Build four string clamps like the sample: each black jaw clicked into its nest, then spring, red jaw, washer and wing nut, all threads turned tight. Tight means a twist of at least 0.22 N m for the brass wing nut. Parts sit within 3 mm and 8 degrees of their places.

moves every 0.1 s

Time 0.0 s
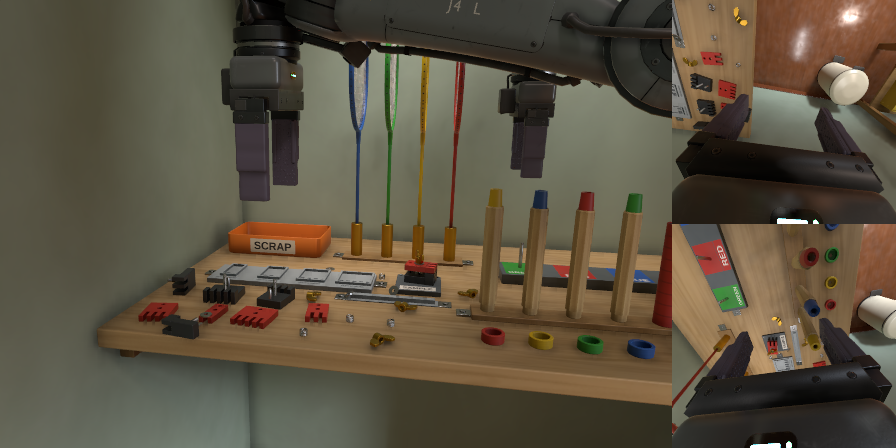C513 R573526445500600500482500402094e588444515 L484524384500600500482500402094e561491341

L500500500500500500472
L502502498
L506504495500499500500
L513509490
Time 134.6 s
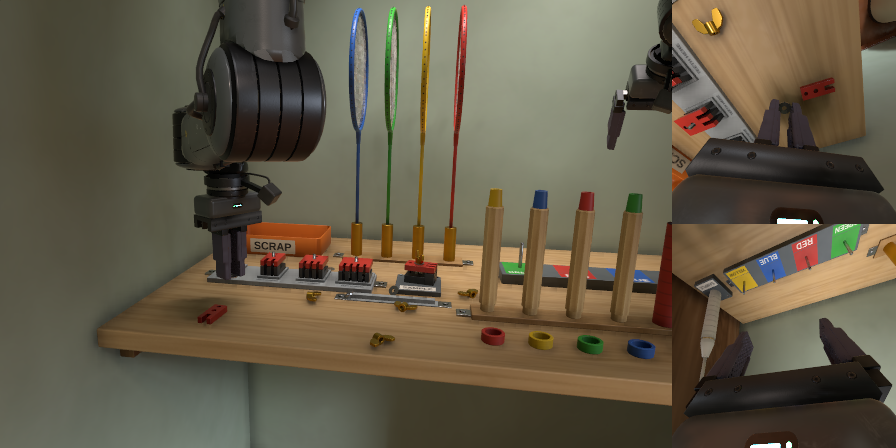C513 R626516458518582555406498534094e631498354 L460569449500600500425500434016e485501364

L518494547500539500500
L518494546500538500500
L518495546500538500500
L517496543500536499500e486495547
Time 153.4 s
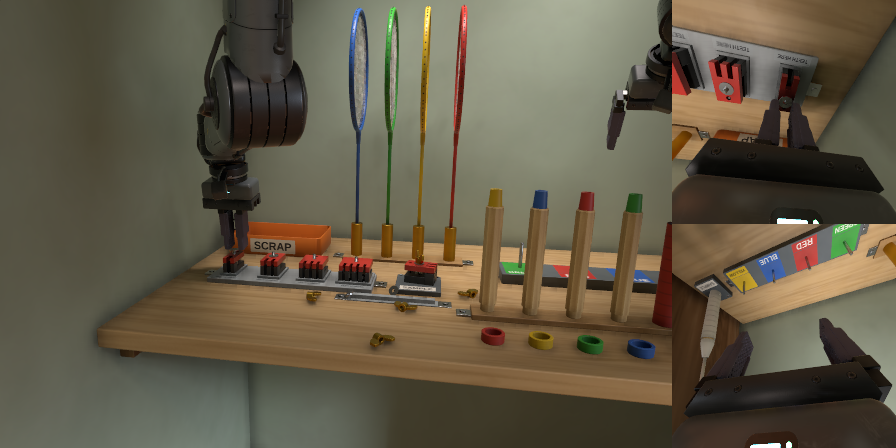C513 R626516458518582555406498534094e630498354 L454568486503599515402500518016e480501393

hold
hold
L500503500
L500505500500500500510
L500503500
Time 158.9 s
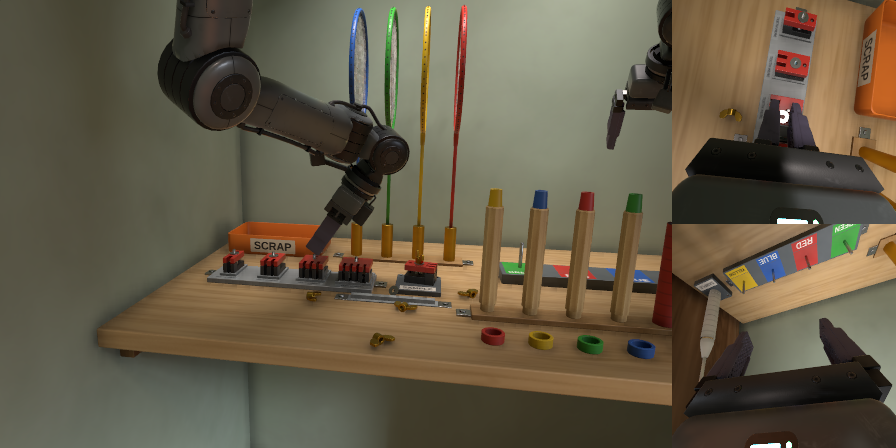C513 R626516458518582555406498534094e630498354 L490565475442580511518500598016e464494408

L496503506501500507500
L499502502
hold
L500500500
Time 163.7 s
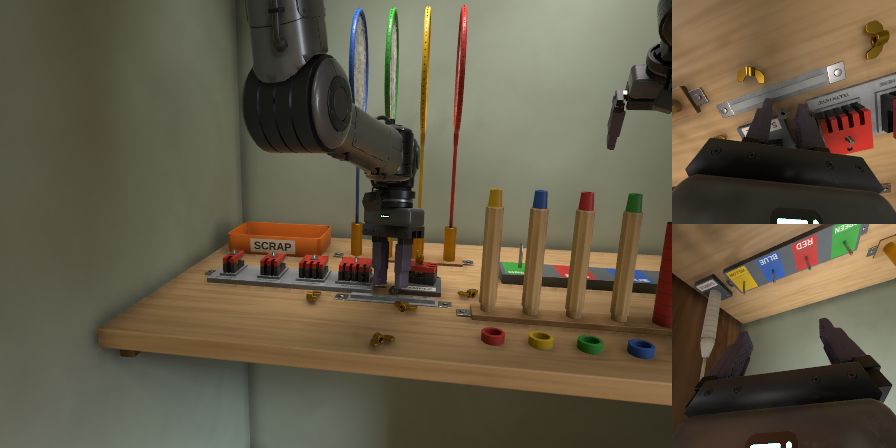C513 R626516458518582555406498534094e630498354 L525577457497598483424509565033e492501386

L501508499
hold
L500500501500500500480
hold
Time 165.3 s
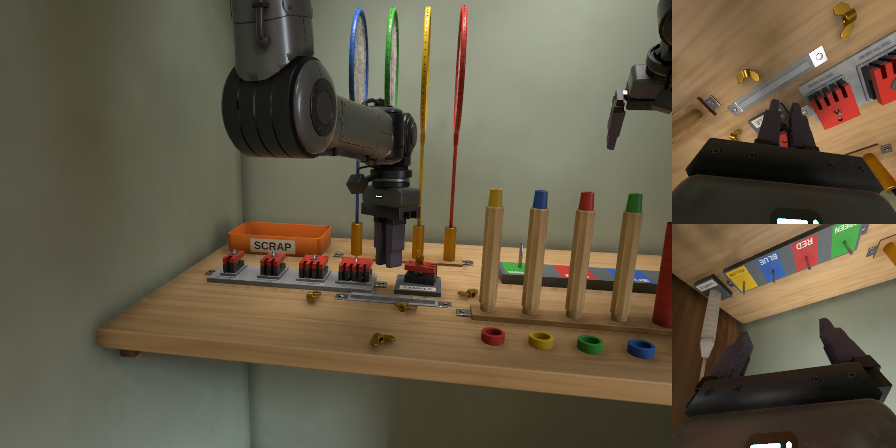C513 R626516458518582555406498534094e630498354 L524567459501600495445505583016e487502379

L494496509518539494500
L493497509520540496500
L493497509521540498500
L493497509522540501500e462495488
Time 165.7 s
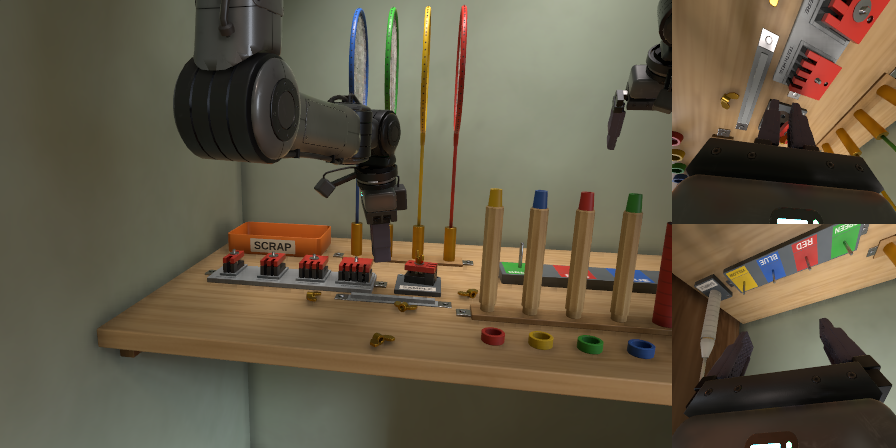C513 R626516458518582554406498534094e630499354 L521565462510598518495483598016e477502370

L494496510523539504500e450492496
L494496510525538506500e439487506
L493495509526536508500e438482511
L492495508526534511500e447479513
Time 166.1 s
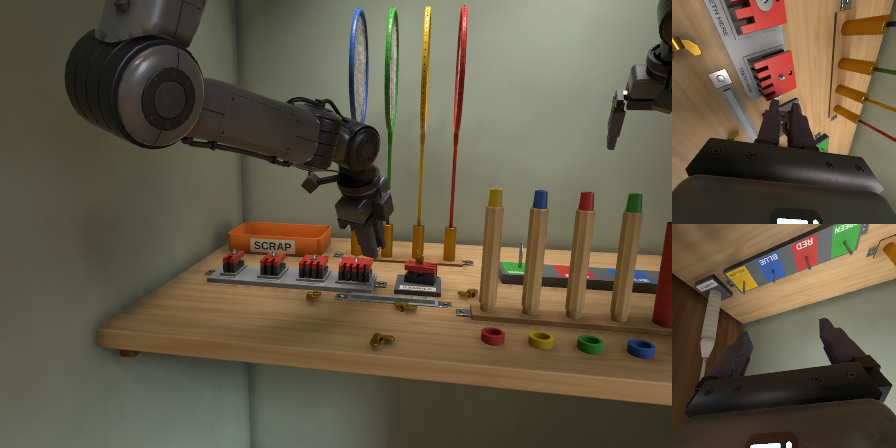C513 R626517458518582555406498534094e630498354 L518563467523586546557450566016e452496371

L493495508528533514500e457480513
L494495509529531516500e468483511
L492495508530529518500e477486510
L492494508531527521500e484490508
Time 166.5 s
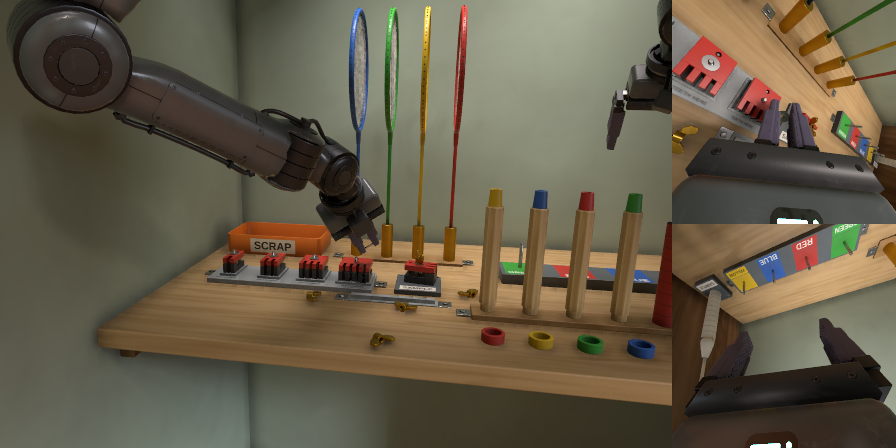C513 R626516458518582555406498534094e631498354 L515561470532567567588452507016e437489377

L493494508531525522500e491494507
L494497507528521521500
L495501505525516518500
L497507504518511513500
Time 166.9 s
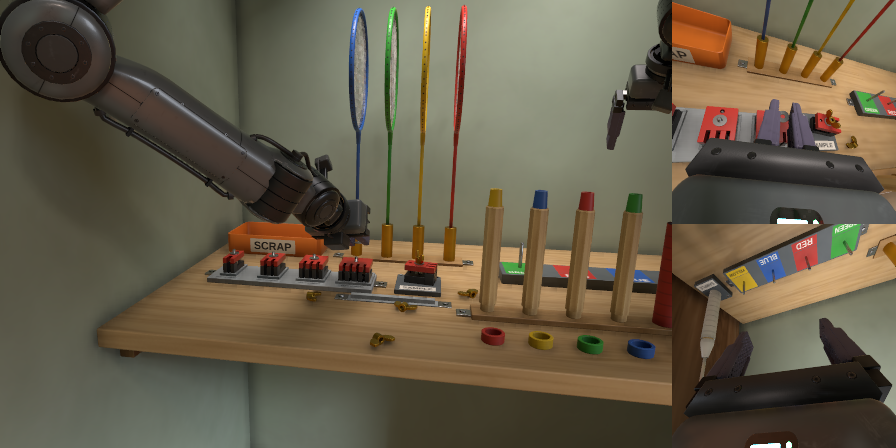C513 R626516458518582555406498534094e630498354 L512560473538546580592489463016e434487379

L498512502511507508500
L499512501505503504500
L500509500
L501505500
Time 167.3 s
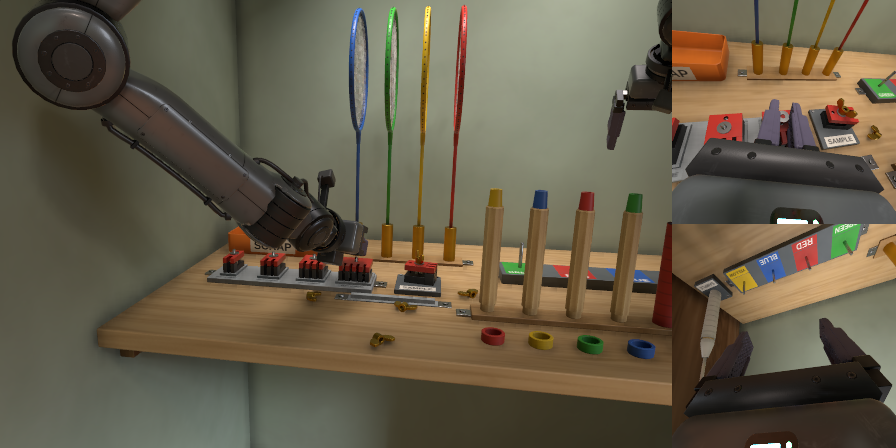C513 R626516458518582555406498534094e630498354 L511564474540540583590500457016e437489380

hold
L500500500
hold
hold
L500501499498500500500
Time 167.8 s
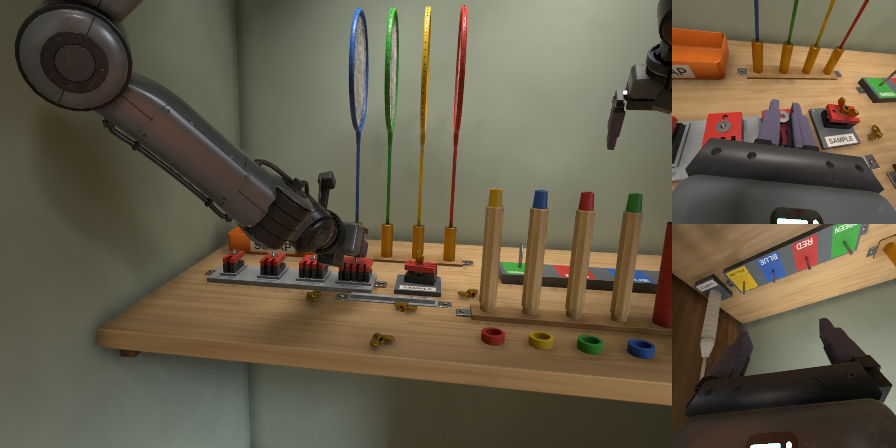C513 R626516458518582555406498534094e630498354 L511565474539541582590500457016e438489380

L500502499497500501500
L499502500
L499503500
L500504500
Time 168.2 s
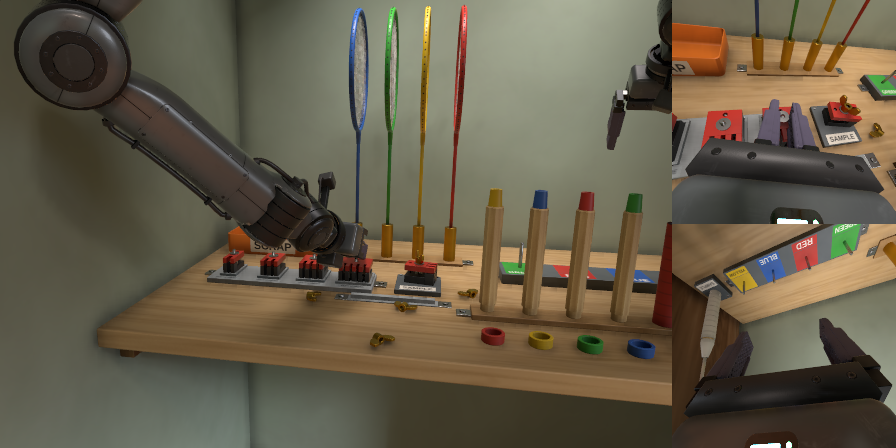C513 R626516458518582555406498534094e630498354 L511566474539543581590500457016e437489381

L501503500
L500502500
hold
L500500500
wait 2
L500501500
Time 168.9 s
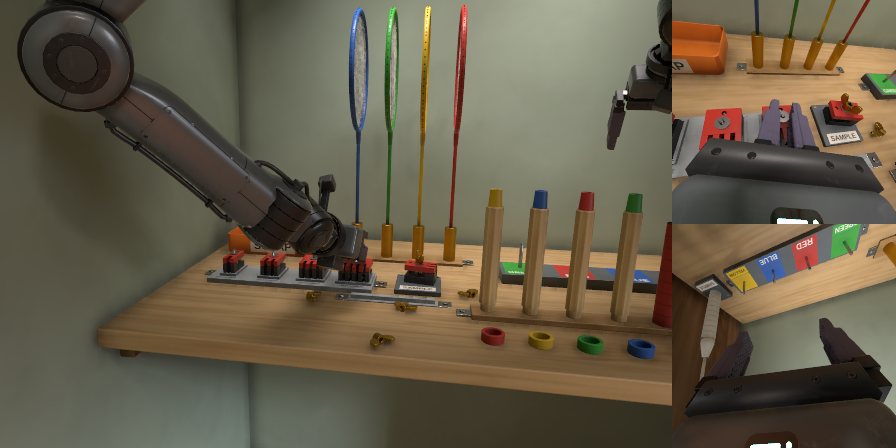C513 R626516458518582555406498534094e630498354 L511567474539543581590500457016e438489381

L500501500500500500510
L500501500
hold
hold
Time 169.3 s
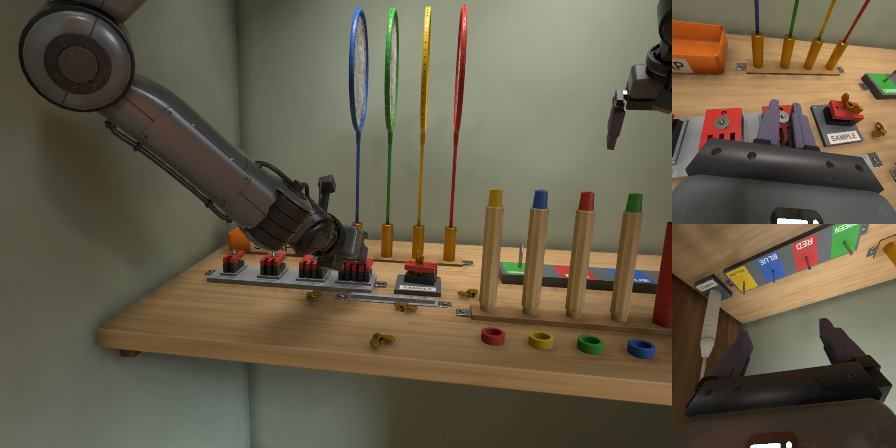C513 R626516458518582555406498534094e630498354 L511567474539543581590500457025e438489381

hold
hold
L500500499
L500496499
L500489500
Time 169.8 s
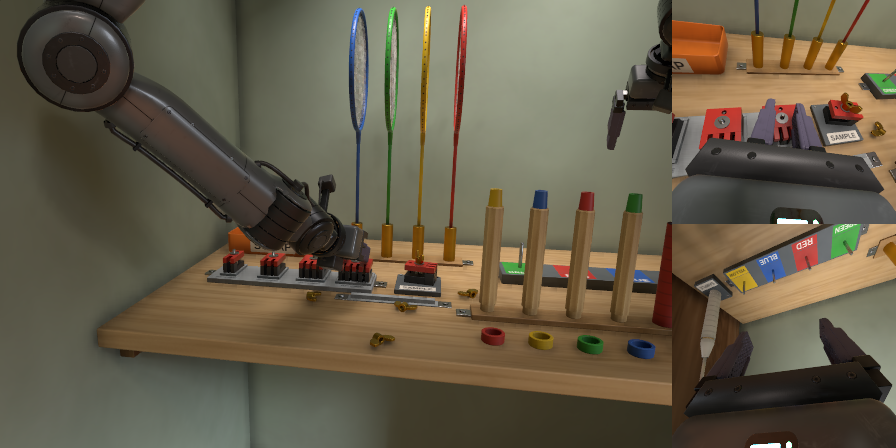C513 R626516458518582555406498534094e630498354 L511567473539543581590500457026e438489381

L500481501
L500477501500500500527
L500480500
L500486500
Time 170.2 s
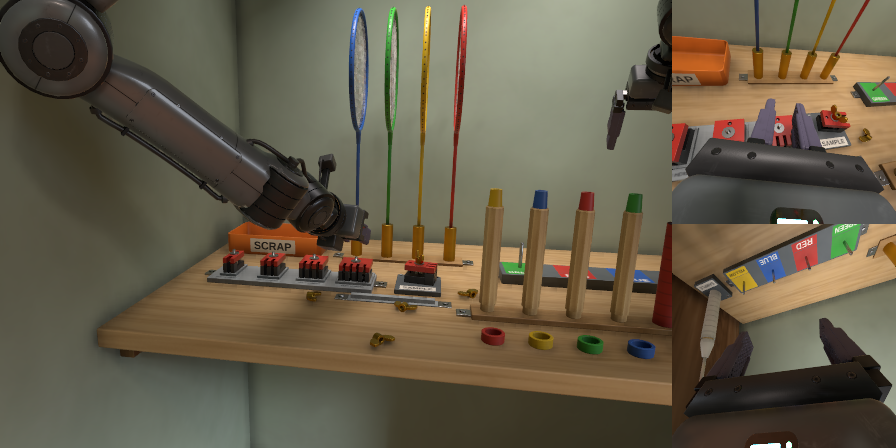C513 R626516458518582555406498534094e630498354 L511558473539543581590500457030e433486380

L501493501
L500498501
hold
hold
hold
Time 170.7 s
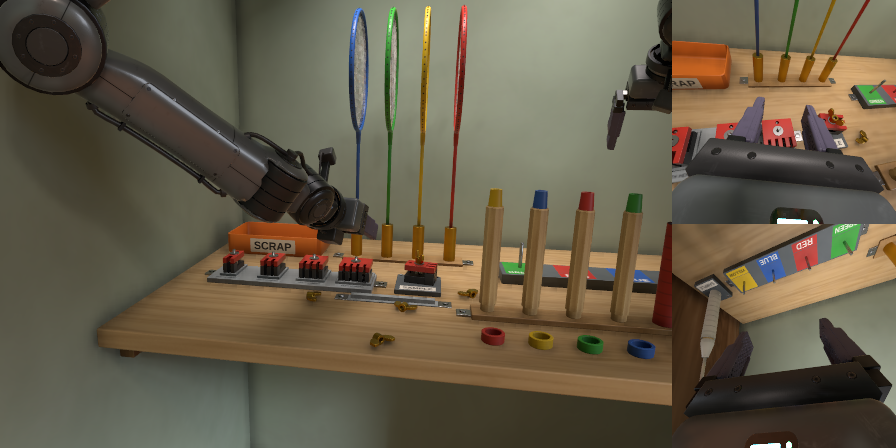C513 R626516458518582555406498534094e630498354 L511556474539543581590500457053e432485381

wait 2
L500500500500499499500
L500500501498497497500
L500500503497496495500
L499500504496494493500
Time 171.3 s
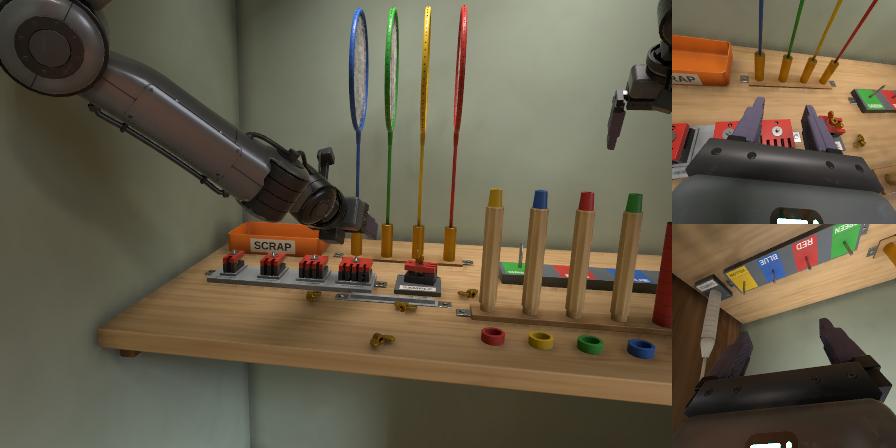C513 R626516458518582555406498534094e630498354 L511556474538543582592495460053e433486380

L498500505494491492500
L499499505493489490500
L498499506492488487500e505503500
L497500507491486485500e505503501
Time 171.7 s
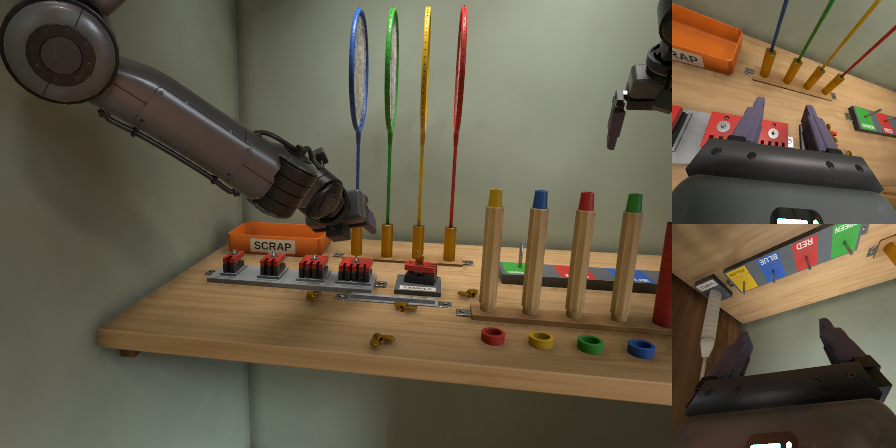C513 R626516458518582555406498534094e631498354 L510556476532547582594476477053e435487379

L496500508491484484500e507505499
L497500507490482482500e509507497
L496500506489480480500e510507496
L494501506489478479500e511506496
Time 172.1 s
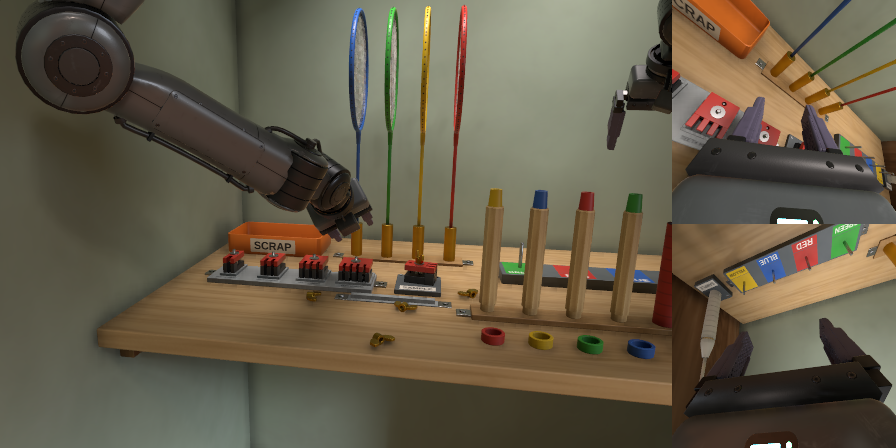C513 R626516458518582554406498534094e630498354 L509556480523552582586449508053e439490378

L493501506489476478500e511506496
L494501505489474476500e512507496
L493501504489473475500e513507496
L492502503489471475500e513507495
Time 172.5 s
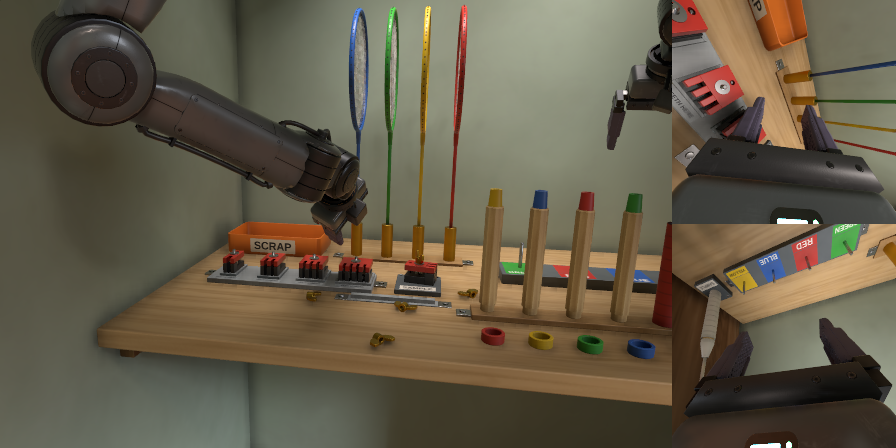C513 R626516458518582555406498534094e631498354 L506556482511560579552428547053e444493376

L492503501489469474500e514507495
L491503499490468473500e514506494
L491503497490467473500e514506494
L491504495490465474500e515506495
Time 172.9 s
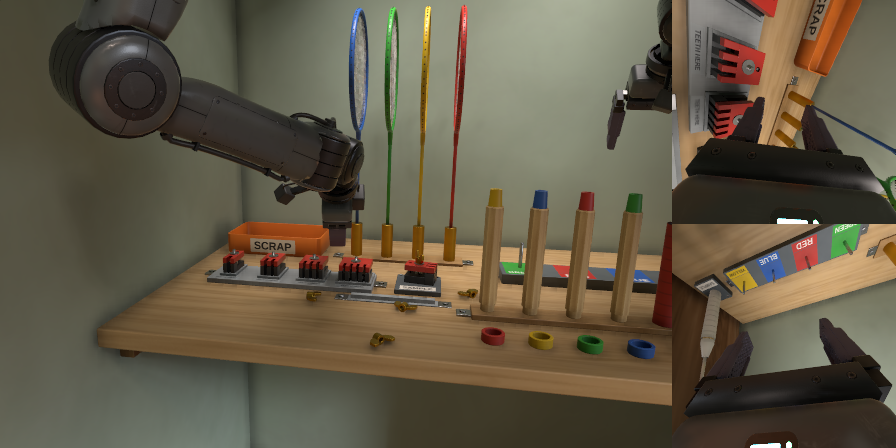C513 R626516458518582555406498534094e630498354 L502558482501570572491429570053e450496374

L491504494491464474500e516506495
L492504493491463475500e515506495
L492504490491462476500e515505496
L492503489492461477500e515504495
